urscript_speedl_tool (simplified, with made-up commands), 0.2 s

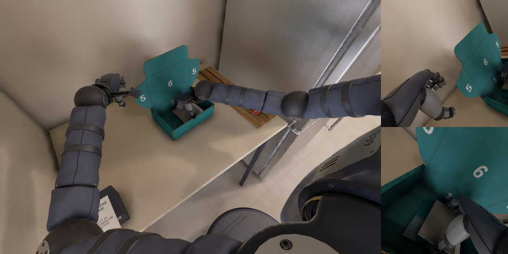R -34 653 594, 1 100 0, -64 1 77, 96, tips 15 -11 123, 21 101 125, 4 100 126, -13 100 122, -28 97 106. L -254 452 500, -3 92 39, 15 39 -91, 59, tips 15 -10 125, 21 -83 125, 4 -84 125, -12 -84 121, -27 -86 109. Base. Camera 1474, -1 79 61, 100 2 0

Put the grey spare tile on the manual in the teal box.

right: speedl(in_tool([0.000, 0.000, 0.000, 0.00, 0.00, 0.00]), a=5)
right: rq_move(36)
right: set_thumb([-0.003, -0.062, -0.011])
right: set_index([0.000, 0.033, -0.007])
right: set_middle([0.001, 0.021, -0.001])
right: set_ring([0.000, 0.011, 0.000])
right: set_little([0.000, 0.000, 0.000])
left: speedl(in_tool([0.000, 0.000, 0.000, 0.00, 0.00, 0.00]), a=5)
left: rq_move(98)
left: set_thumb([0.000, 0.000, 0.000])
left: set_index([0.000, 0.000, 0.000])
left: set_middle([0.000, 0.000, 0.000])
left: set_ring([0.000, 0.000, 0.000])
left: set_little([0.000, 0.000, 0.000])
set_base([0.000, 0.000, 0.00])
